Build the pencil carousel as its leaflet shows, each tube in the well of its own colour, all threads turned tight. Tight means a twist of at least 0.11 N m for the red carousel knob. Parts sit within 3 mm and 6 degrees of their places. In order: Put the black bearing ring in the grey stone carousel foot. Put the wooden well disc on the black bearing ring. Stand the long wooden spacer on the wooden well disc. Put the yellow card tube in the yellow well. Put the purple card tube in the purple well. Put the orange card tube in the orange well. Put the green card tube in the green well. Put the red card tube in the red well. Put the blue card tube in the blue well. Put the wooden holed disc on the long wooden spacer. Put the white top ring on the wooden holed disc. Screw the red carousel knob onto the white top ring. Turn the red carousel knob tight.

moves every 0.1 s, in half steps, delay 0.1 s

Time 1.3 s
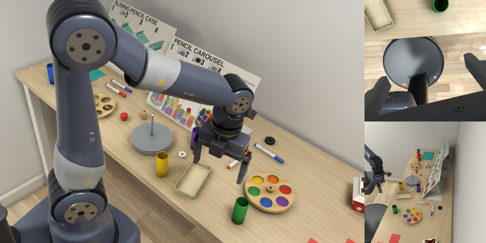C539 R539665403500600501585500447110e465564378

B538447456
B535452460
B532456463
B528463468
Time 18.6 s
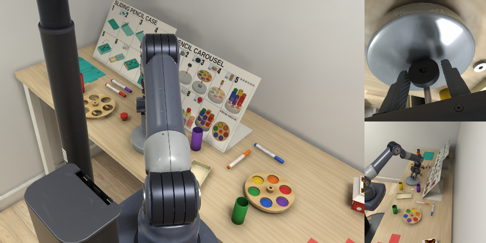C539 R488717496505591459599500513048e494612453

R500494498488502497500
R500494500482502497500
R500494502478500497500
R500496502476500497500
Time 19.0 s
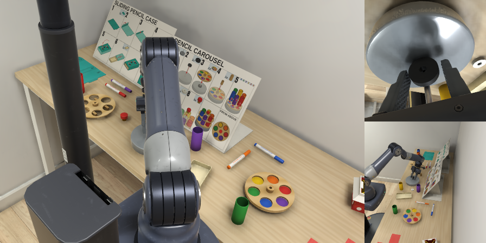C539 R488716496506588452599500513048e493616455

R500494500478500497500
R500494500482500497500
R500496500486500499500
R500498498492500500500
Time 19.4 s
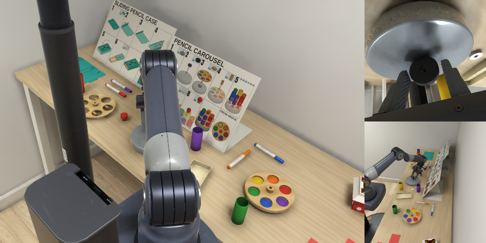C539 R488716497508579439599500513048e493627459

hold
R500498498
R500498498500500500489
hold
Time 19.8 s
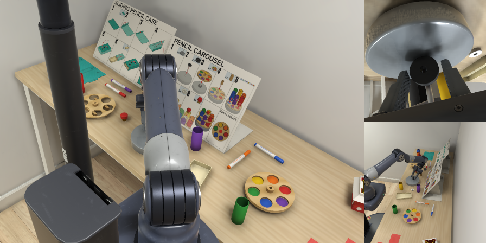C539 R488716497508576436599500513048e493630460

hold
hold
R500500498502500500496
hold
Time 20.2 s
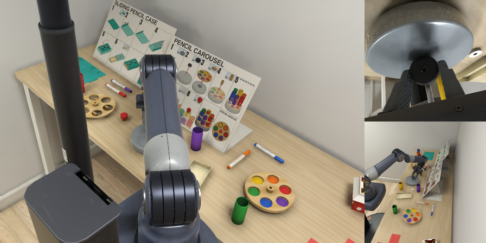C539 R488715497508576436599500513039e493630460

R500500498500500500500
hold
hold
R500498502508500500500
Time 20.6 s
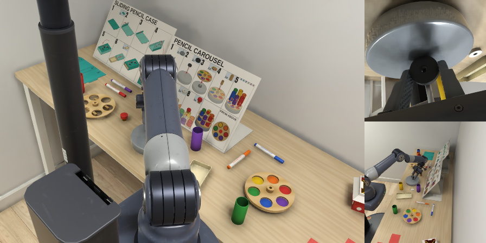C539 R488715497508576436599500513039e493630460

R500496508516500503500
R497494512524500503500
R497496514528500503500
R497496516532500503500
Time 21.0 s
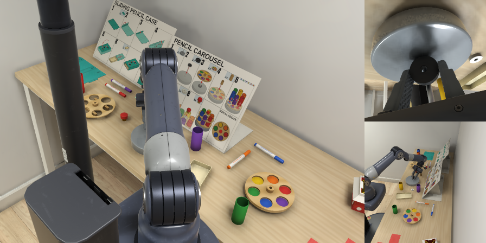C539 R487715499507584446599500513039e493624458

R497496518532500505500
R497496518532498505500
R499498516532500503500
R497500516532500503500
